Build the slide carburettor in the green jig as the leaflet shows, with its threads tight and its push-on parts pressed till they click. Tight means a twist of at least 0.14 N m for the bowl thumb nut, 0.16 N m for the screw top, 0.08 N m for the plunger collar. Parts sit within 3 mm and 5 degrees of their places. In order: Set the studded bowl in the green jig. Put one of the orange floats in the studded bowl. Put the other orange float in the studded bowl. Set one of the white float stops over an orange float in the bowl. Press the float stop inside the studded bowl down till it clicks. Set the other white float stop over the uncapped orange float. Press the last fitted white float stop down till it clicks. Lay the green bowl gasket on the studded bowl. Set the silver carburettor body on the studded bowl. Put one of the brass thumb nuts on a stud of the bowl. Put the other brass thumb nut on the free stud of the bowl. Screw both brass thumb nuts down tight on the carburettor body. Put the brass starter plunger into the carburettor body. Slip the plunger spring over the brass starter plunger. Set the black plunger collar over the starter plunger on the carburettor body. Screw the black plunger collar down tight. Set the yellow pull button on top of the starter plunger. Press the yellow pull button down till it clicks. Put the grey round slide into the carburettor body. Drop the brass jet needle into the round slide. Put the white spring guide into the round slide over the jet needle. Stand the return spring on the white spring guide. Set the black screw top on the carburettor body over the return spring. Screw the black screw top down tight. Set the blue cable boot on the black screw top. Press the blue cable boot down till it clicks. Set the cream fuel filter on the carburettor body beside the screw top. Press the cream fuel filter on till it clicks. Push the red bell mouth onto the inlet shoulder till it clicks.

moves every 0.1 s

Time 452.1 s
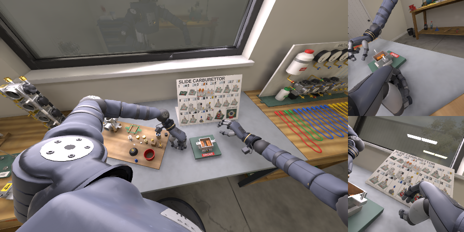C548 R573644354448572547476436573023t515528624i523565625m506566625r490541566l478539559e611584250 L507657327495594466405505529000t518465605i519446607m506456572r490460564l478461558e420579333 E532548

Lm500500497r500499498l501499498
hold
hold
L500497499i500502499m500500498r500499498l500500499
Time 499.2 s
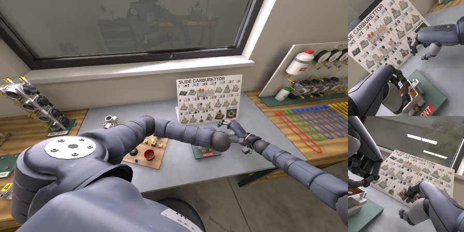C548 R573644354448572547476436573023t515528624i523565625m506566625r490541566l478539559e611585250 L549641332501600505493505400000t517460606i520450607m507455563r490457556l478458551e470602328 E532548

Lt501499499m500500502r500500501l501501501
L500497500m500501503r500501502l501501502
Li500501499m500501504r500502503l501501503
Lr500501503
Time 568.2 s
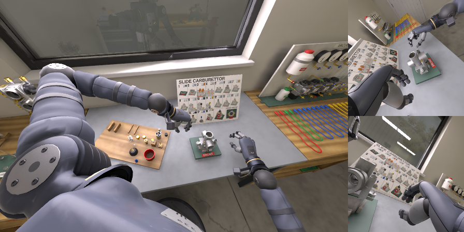C548 R580638331487570570508430571023t515528624i523565625m506566625r490541566l478539559e593622201 L511619335501600498406500465026t515474625i524433626m506433626r490460566l478461560e408549331 E532548

L448519508500491501500
L448518508501491501500
L448518507501491501500
L448518507500491500500
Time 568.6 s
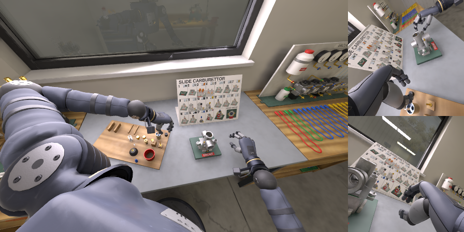C548 R580638331487570570508430571023t515528624i523565625m506566625r490541566l478539559e593622201 L486628339500600499413500451026t515474625i524433626m506433626r490460566l478461560e391553314 E532548

L449518508500491500500
L449518508500491501500e476503457
L451517507501492501500
L458515506501493500500
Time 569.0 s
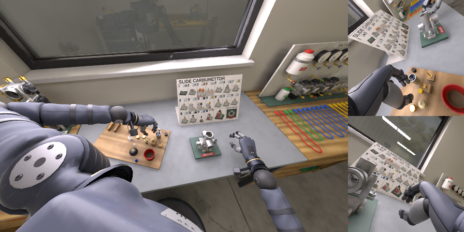C548 R580638331487570570508430571023t515528624i523565625m506566625r490541566l478539559e593622201 L465635342500600500420500441026t515474625i524433626m506433626r490460566l478461560e380553296 E532548

L467514505500494501500
L480514504500496501500
L491514502
L497508501
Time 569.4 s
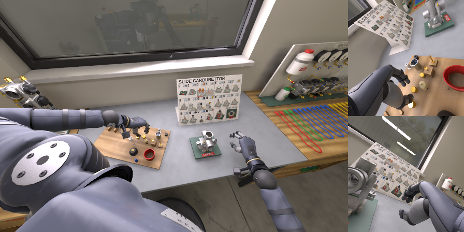C548 R580638331487570570508430571023t515528624i523565625m506566625r490541566l478539559e593622201 L455641344500600500423500436026t515474625i524433626m506433626r490460566l478461560e378553292 E532548

L499503500
hold
hold
hold
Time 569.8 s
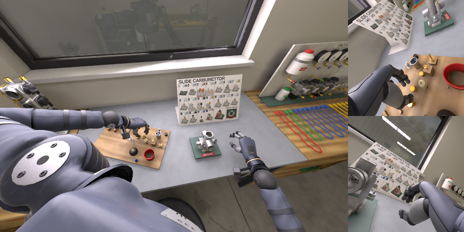C548 R580638331487570570508430571023t515528624i523565625m506566625r490541566l478539559e593622201 L455642344500600500423500436026t515474625i524433626m506433626r490460566l478461560e378553292 E532548

hold
L501499500
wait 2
L500500501
hold
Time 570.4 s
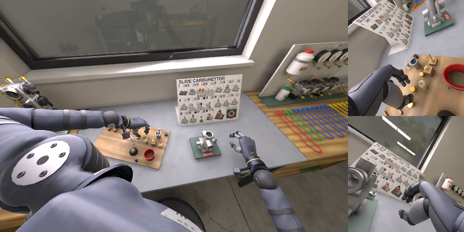C548 R580638331487570570508430571023t515528624i523565625m506566625r490541566l478539559e593622201 L455642344500600500423500436026t515474625i524433626m506433626r490460566l478461560e378553292 E532548

hold
L502506497
L504511494e504499510
L503513496e505498512
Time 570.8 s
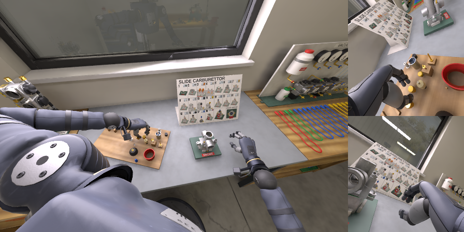C548 R580638331487570570508430571023t515528624i523565625m506566625r490541566l478539559e593622201 L456645343500600500423500436026t515474625i524433626m506433626r490460566l478461560e379553294 E532548

L501511498e504499510
L500507499
hold
L500500500
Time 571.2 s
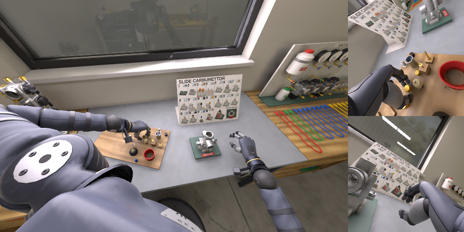C548 R580638331487570570508430571023t515528624i523565625m506566625r490541566l478539559e593622201 L456648342500600500423500436026t515474625i524433626m506433626r490460566l478461560e380552296 E532548

hold
Lt500495500i500505500m500505500
Lt500494500i500506500m500506500
Lt500494500i500506500m500506500
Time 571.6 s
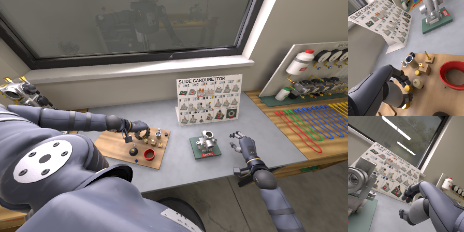C548 R580638331487570570508430571023t515528624i523565625m506566625r490541566l478539559e593622201 L456648342500600500423500436019t515470625i524436626m506436626r490460566l478461560e380553296 E532548

Lt500495500i500506500m500506500
Lt500495500i500506500m500506500
Lt500500499i500502499m500504499
Lt501492497i499503498m500503498r500500499l501500499
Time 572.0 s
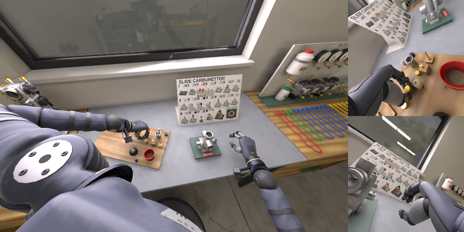C548 R580638331487570570508430571023t515528624i523565625m506566625r490541566l478539559e593622201 L456648343500600500423500436013t515469625i524441626m506441626r490460566l478461560e380552296 E532548

Lt501485495i499506498m500505497r500500497l501500497
Lt502480493i499508497m499507496
Lt501482494r500500497l501500497
Li498509497m499508496r500500497l501500497
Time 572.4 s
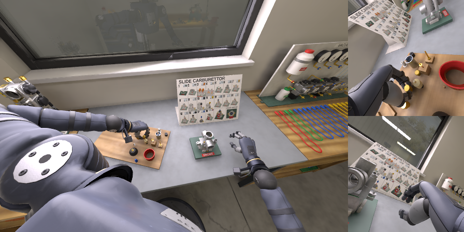C548 R580638331487570570508430571023t515528624i523565625m506566625r490541566l478539559e593622201 L456648342500600500423500436010t515466624i524440625m506441625r490460563l479461557e380553296 E532548

Lr500500497
Lr500500497l500500498
L500498500i498510497r500500497l500500498
L500491500
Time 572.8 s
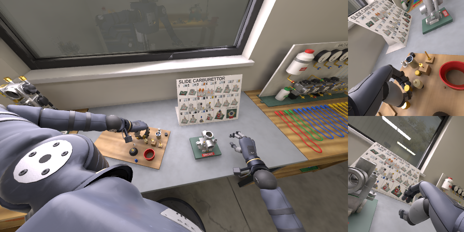C548 R580638331487570570508430571023t515528624i523565625m506566625r490541566l478539559e593622201 L456647343500600500423500436010t515466624i524440626m505442625r490460560l479461554e380552296 E532548

L502483500r500499498l500499498
L509476499
L516473498500501500500
L523477498500508500500r499499499l500499499
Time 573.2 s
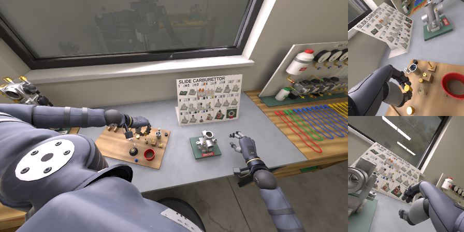C548 R580638331487570570508430571023t515528624i523565625m506566625r490541566l478539559e593622201 L460637342500600500422500437010t515466624i524440626m505442625r490460558l479460552e379551294 E532548

L528485497500515500500
L536488496500518500500
L543487496500518500500r500499499l500499499
L548486496500518500500
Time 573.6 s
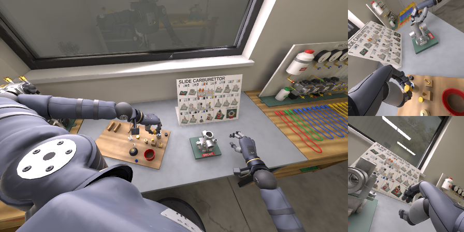C548 R580638331487570570508430571023t515528624i523565625m506566625r490541566l478539559e593622201 L476632341500600500409500459010t515466624i524440626m505442625r490459557l478458551e384552304 E532548

L549486495500519499500
L548486495500519499500i498510496r500498499
L547486496500518500500e532501539
L547485496500518500500e537498538
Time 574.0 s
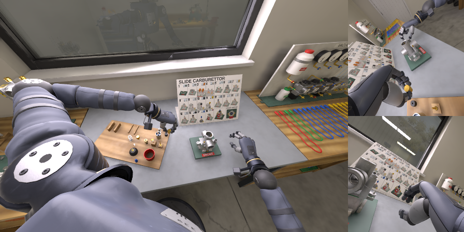C548 R580638331487570570508430571023t515528624i523565625m506566625r490541566l478539559e593622201 L497626339500600500401500486010t515466624i524441625m505442625r490457556l478458551e396554321 E532548

L548485496500518500500e540498536
L548486495500518500500e542498533
L548486495500518499500e545497530
L547486495500518499500e548495527
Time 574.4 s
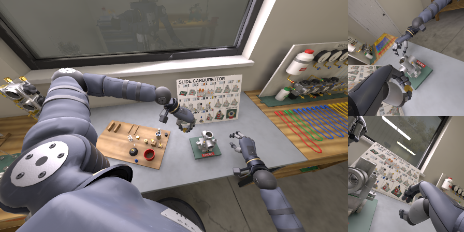C548 R580638331487570570508430571023t515528624i523565625m506566625r490541566l478539559e593622201 L517620337500600500401500513010t515466624i524441625m505442625r490457556l478458550e414553335 E532548

L547485495500518500500e550496524
L548485495500519500500
L547486495500519499500
L542489496500518499500
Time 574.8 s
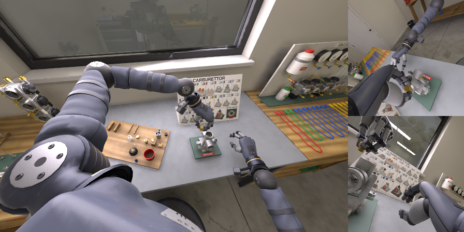C548 R580637331487570570508430571023t515528624i523565625m506566625r490541566l478539559e593622201 L537613335500600500408500540010t515466624i524441625m505442625r490457556l478458550e436551344 E532548

L535493497500518500500
L528497497500518500500
L525502498500516499500
L527516497500510499500e535509501
